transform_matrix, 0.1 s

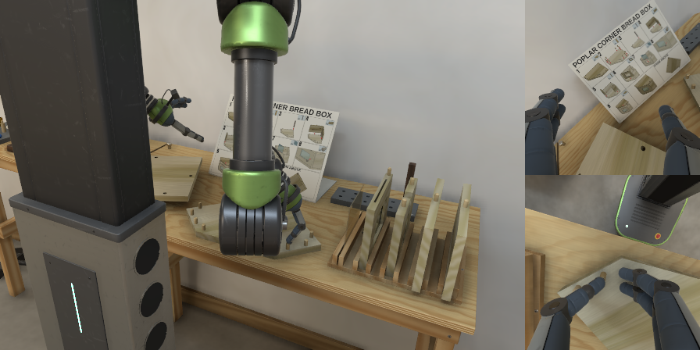R 292 -201 39, 1 -1 -100, -37 93 -2, 19, tips 0 -19 145, 12 17 147, -12 17 146. L 500 206 232, 86 -33 -39, -50 -67 -54, 126, tips 0 75 145, 12 -74 147, -12 -74 147. Base. Camera -595 -559 654, 82 39 -42, 44 -90 2
right matrix: -0.929 -0.369 0.012 0.292 -0.370 0.929 -0.012 -0.201 -0.007 -0.016 -1.000 0.039; gripper: 0.019; thumb: 0.000 -0.019 0.145; index: 0.012 0.017 0.147; middle: -0.012 0.017 0.146
left matrix: 0.090 -0.504 0.859 0.500 -0.663 -0.673 -0.326 0.206 0.743 -0.541 -0.395 0.232; gripper: 0.126; thumb: 0.000 0.075 0.145; index: 0.012 -0.074 0.147; middle: -0.012 -0.074 0.147
base: 0.000 0.000 0.000

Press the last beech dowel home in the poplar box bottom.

right matrix: -0.928 -0.372 0.000 0.292 -0.372 0.928 0.005 -0.200 -0.002 0.004 -1.000 0.059; gripper: 0.018; thumb: 0.000 -0.018 0.146; middle: -0.012 0.016 0.147
left matrix: 0.090 -0.505 0.859 0.501 -0.664 -0.673 -0.326 0.206 0.743 -0.540 -0.395 0.233
